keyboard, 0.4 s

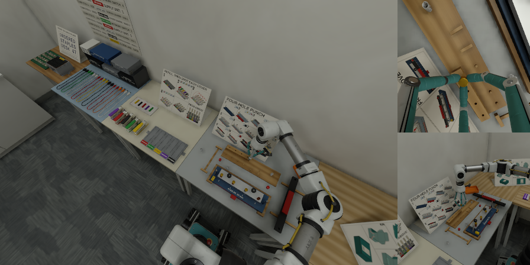R 323 944 419, -1 100 -1, -100 -1 5, 12, tips 0 -13 198, 11 6 199, -11 6 199. Base. Camera 1044, 0 85 53, 100 0 0

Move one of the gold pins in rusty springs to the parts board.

> f10 w9 x12 thumb 0 2 -1 index -2 -1 -1 middle 2 -1 0
